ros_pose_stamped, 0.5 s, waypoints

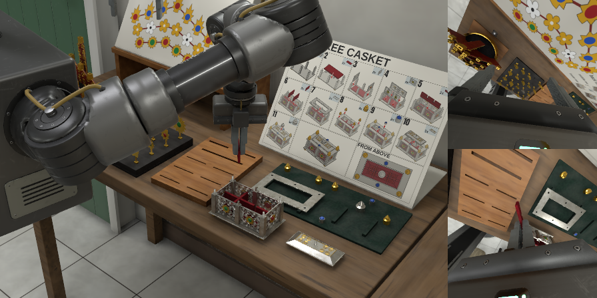R 498 -140 113, 1 1 -100, 81 -59 0, 4. L 536 318 287, 0 0 -100, 64 -77 0, 110. Base. Camera -223 -975 788, 54 66 -52, 78 -63 1
right_pose: {position: {x: 0.4975, y: -0.1403, z: 0.1131}, orientation: {x: -0.892, y: -0.452, z: -0.007, w: 0.002}}
right_gripper: {position: 0.0039}
left_pose: {position: {x: 0.5357, y: 0.3178, z: 0.2874}, orientation: {x: 0.940, y: 0.340, z: 0.000, w: 0.002}}
left_gripper: {position: 0.1100}
base: {forward: 0.0000, left: 0.0000, turn_left: 0.000}

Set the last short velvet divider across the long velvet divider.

right_pose: {position: {x: 0.4391, y: -0.2472, z: 0.1109}, orientation: {x: -0.989, y: -0.149, z: -0.003, w: 0.000}}
right_gripper: {position: 0.0000}
left_pose: {position: {x: 0.5355, y: 0.3183, z: 0.2874}, orientation: {x: 0.940, y: 0.340, z: 0.000, w: 0.002}}
